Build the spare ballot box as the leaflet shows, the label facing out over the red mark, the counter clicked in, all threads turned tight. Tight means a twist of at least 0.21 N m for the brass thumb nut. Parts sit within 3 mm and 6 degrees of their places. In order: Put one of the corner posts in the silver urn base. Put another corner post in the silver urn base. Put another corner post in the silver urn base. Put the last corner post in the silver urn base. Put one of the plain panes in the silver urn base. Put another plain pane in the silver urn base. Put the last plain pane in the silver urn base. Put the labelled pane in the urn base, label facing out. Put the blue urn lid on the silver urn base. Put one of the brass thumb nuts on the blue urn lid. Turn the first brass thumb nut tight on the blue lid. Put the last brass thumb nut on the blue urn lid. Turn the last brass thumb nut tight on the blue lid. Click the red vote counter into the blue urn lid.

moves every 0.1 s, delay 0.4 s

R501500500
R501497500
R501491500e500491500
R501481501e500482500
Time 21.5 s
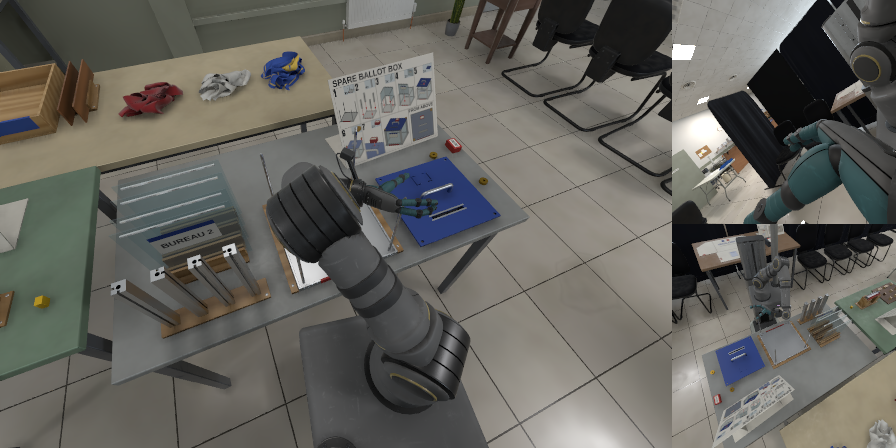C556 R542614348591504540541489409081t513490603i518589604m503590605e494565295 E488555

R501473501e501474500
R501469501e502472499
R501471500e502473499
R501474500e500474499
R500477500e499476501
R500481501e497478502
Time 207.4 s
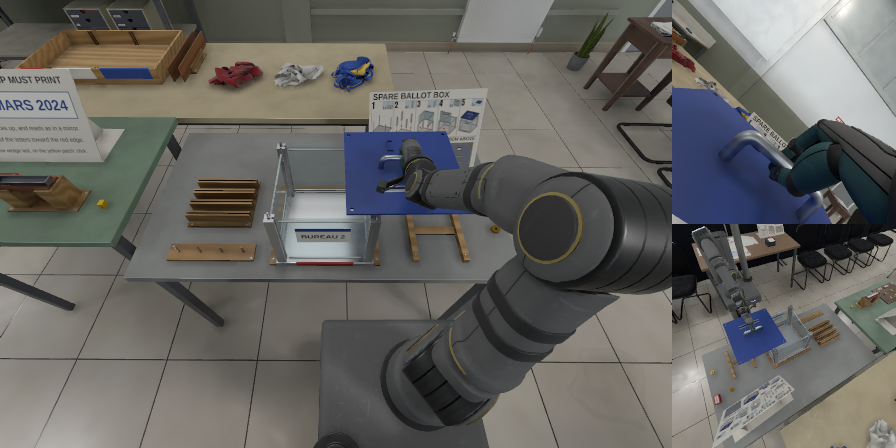C556 R539627383502585553508447585000t513536602i518542605m504538601e550548278 E500556

R449499503e497510524
R451500503e497512526
R454501502e495513526
R459501502e491512523
R464502501e490512521
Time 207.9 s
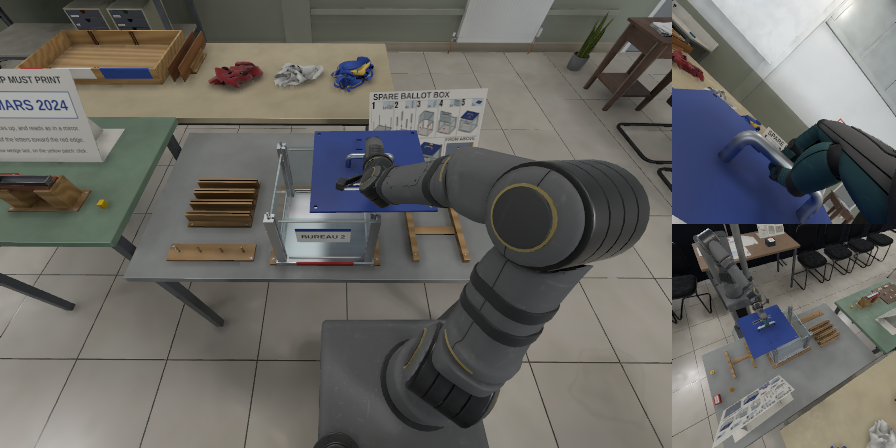C556 R517627384502585553509447585000t513536602i518542605m504538601e546550285 E500556

R471502501e491511518
R477503501e492510514
R484501500
R489501500
R494500499
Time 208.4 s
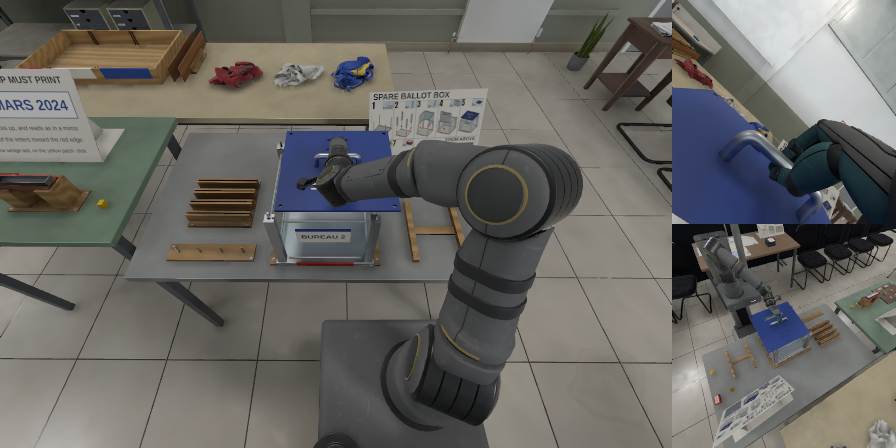C556 R498628385502585553509447585000t513536602i518542605m504538601e544555296 E500556

hold
R500498500
hold
hold
hold
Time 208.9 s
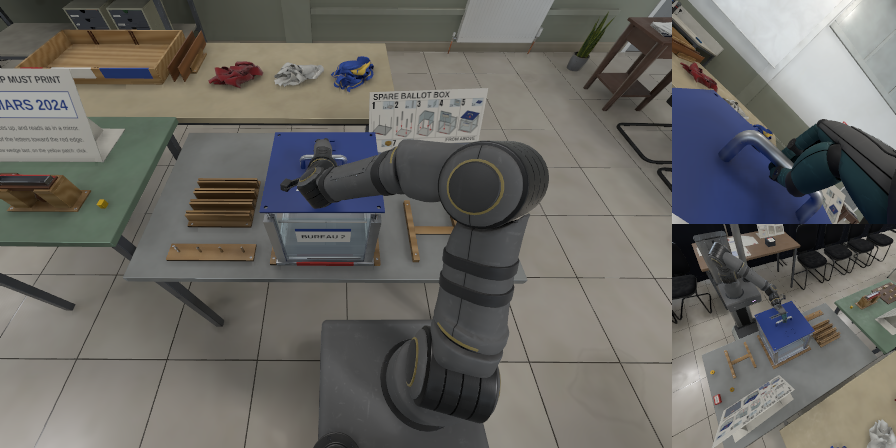C556 R490630385502585553508448585000t513536602i518542605m504537601e542558301 E500556

hold
hold
R502497499
hold
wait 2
R501499499
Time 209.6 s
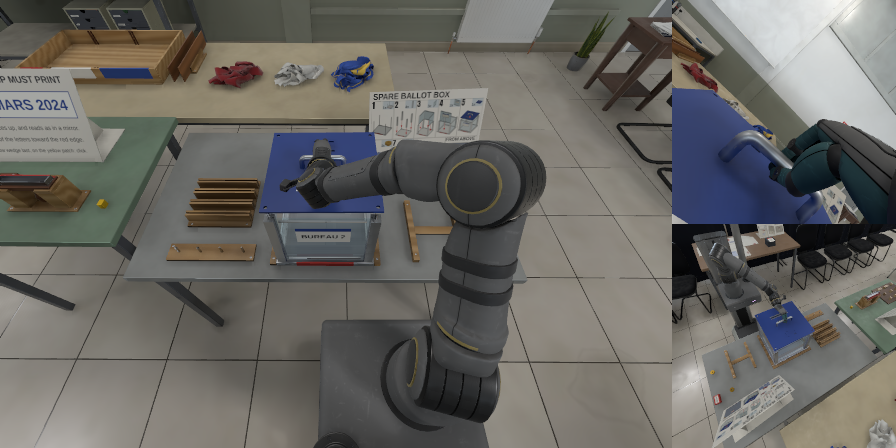C556 R490630386502585553508447585000t513536602i518542605m504537601e542559301 E500556

R501500499501500500500
R502501499
R502502500501501500500
R501503500501501500500
R501503500
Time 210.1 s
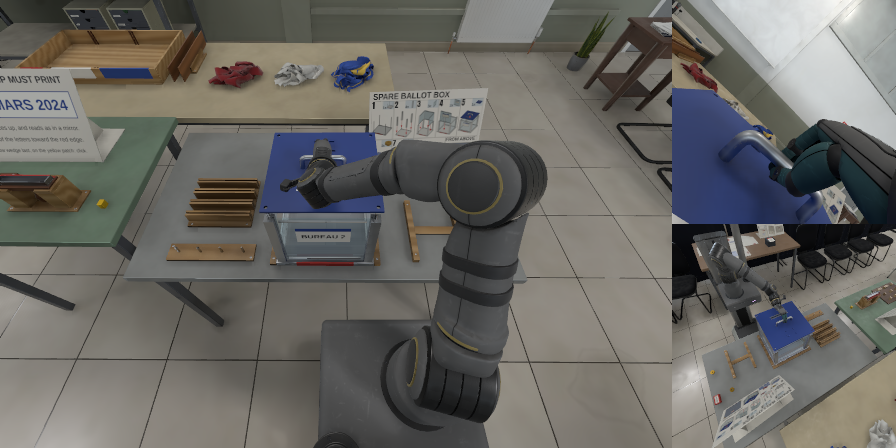C556 R490630386502585553508447585000t513536602i518542605m504537601e542558301 E500556

R501502499501500500500
R501501499
hold
hold
hold
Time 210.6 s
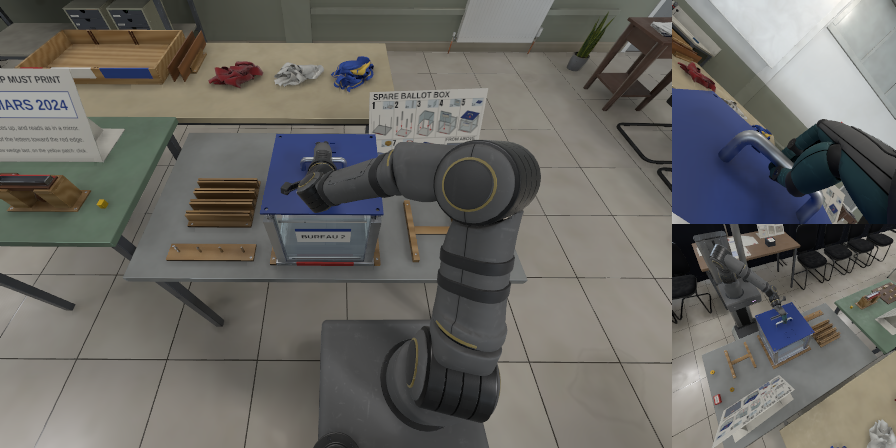C556 R490632386502584554509446584000t513536602i518542605m504537601e541560302 E500556

hold
R501498499501500501500
hold
R501499499
hold
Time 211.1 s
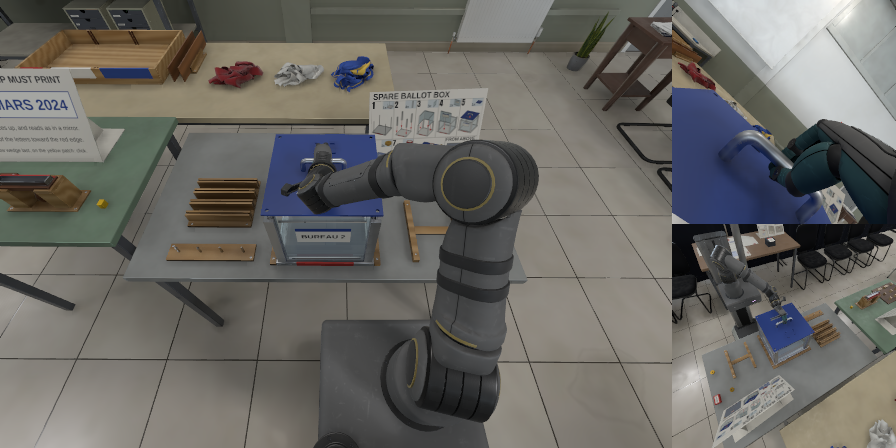C556 R490633386502584555509445583000t513536602i518542605m504537601e541560303 E500556

R501499499
hold
R501499499500501501500
R501500499
R501502499
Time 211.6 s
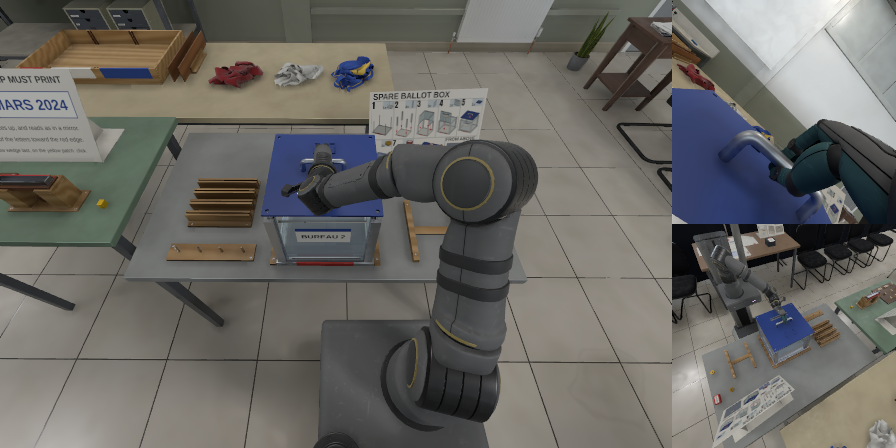C556 R490633386501583555509445583000t513536602i518542605m504537601e541560303 E500556

R501503499
R501504499
R501503499
hold
hold
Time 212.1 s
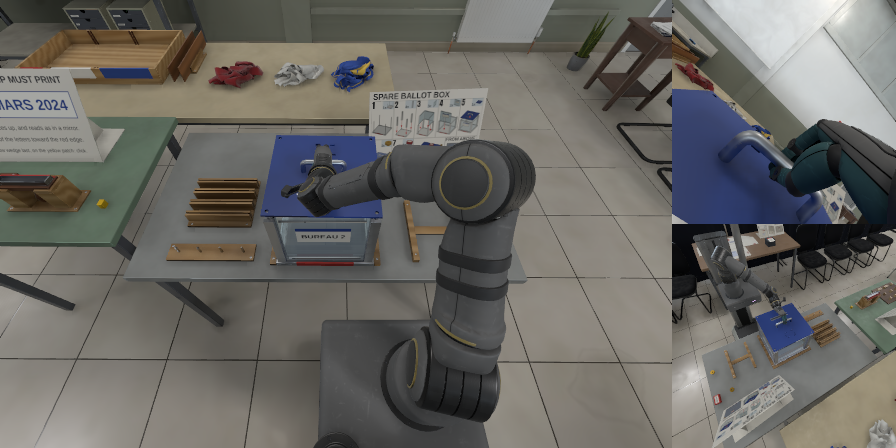C556 R490634386501583555511445583000t513536602i518542605m504537601e541561304 E500556

hold
R501499499
R501501500
R501504499
R501506499
R501505499
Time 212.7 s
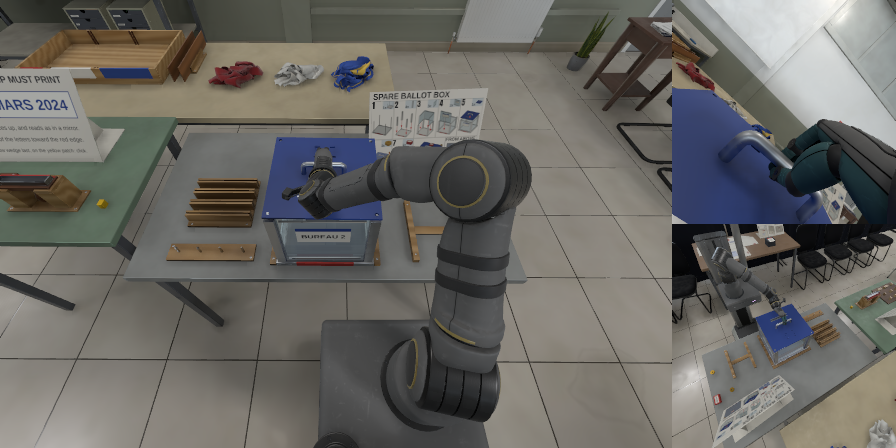C556 R490636385501583555511445583000t513536602i518542605m504537601e541562305 E500556

R501504500
hold
hold
hold
R501500499t504517491i498488494m500497498
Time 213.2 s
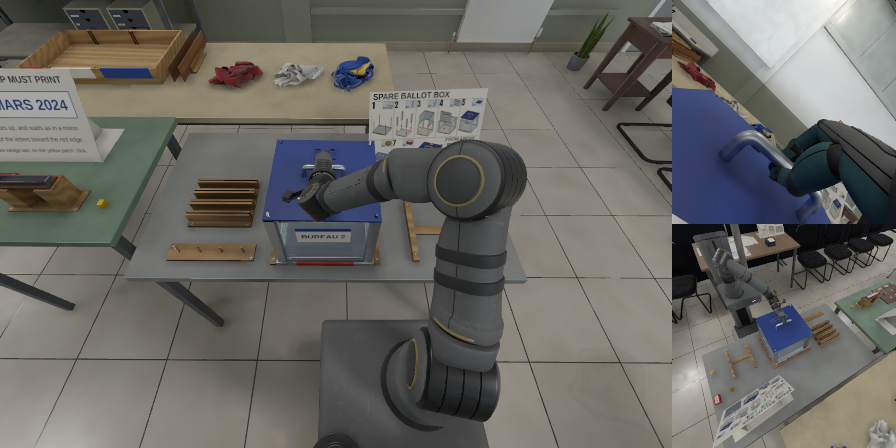C556 R490638385501583555511445583000t513536602i518542605m504537601e541563306 E500556

Rt500499500i500501500m499500500
Rt499498500i500502500m500501500
R501500500t499498500m500502500
R501500500t499498500i499501500m500502500
Ri499502500m500503500
Rt499490501i499511500m500512502
Rt499484502i500516500m500517503
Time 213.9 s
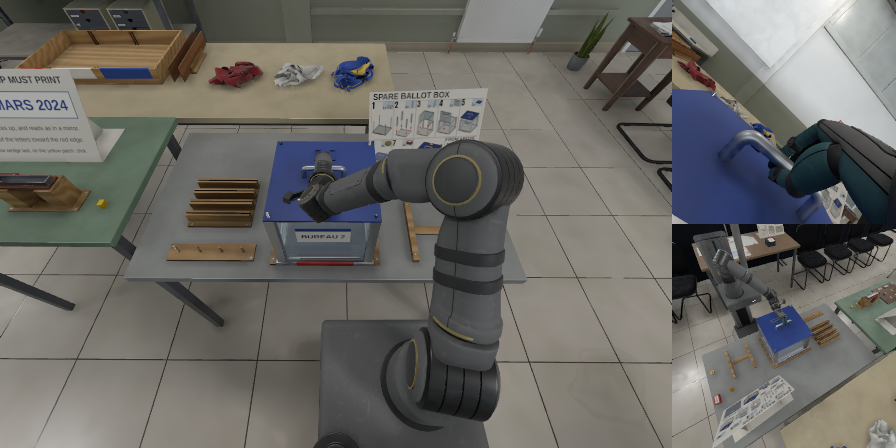C556 R490639386501583556511445583000t514535603i519544605m504538602e541564307 E500556

Rt500485502i500515500m500517503
Rm499512502
Rm499507501
Rt500495500i499501500
Rt500494500
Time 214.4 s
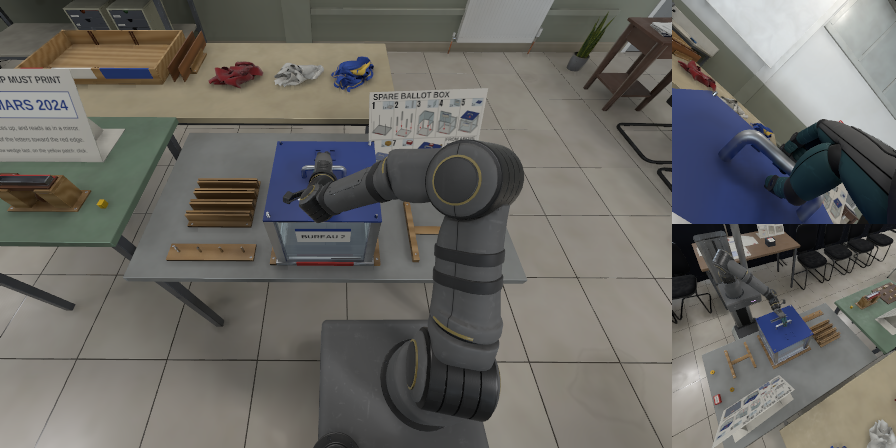C556 R490639386501583555511445583019t513523604i518557605m504553604e541564307 E500556

hold
Rt499494501
Rt499494501
Rt499493501
hold
Rt499493501
Rt499492501
R501496496t499486500i500505500m500506500
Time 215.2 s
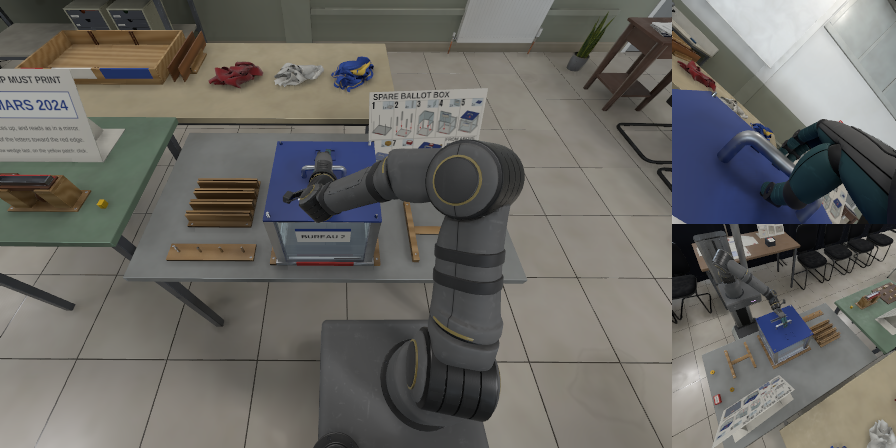C556 R490639386501583555511445583032t513518604i517563605m503562605e541564307 E500556

R500487490t499485500
R500475484t499485499m500504500
R501463481500500499500t500493500
R514465483498501499500t501504500
R535476489495502500500t501507500e508475458
R554489496493503501500
R564496501493503501500t500504500
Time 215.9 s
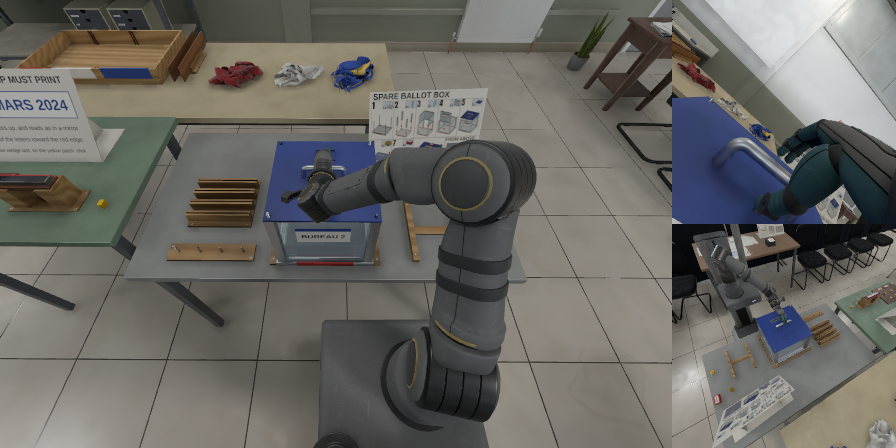C556 R490634382501583555511445583051t512504604i517567605m503567605e541560303 E500556

R566499502493503501500t500502500
R566500501492503501500
R567499501492504501500
R567499501492504501500
R566499502492503501500
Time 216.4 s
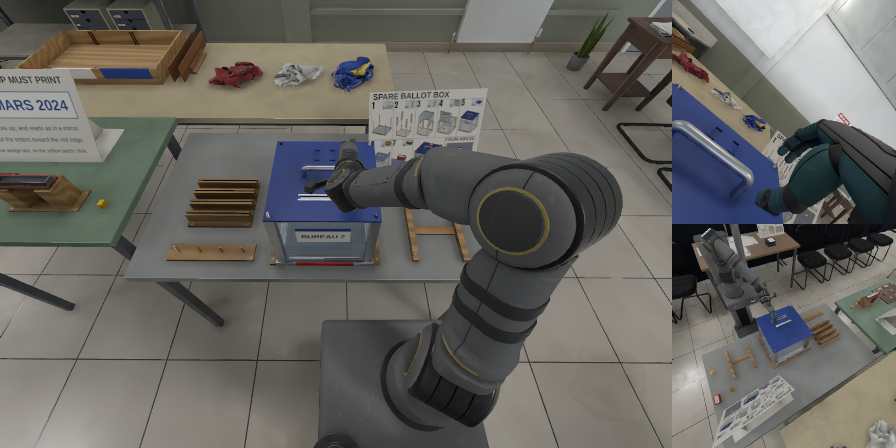C556 R508626379502587549513451586045t513510604i517568605m503567605e543550285 E500556

R566499502492503501500
R566499502493503501500
R566499501493503501500
R566500501493503501500
R566500501492503501500
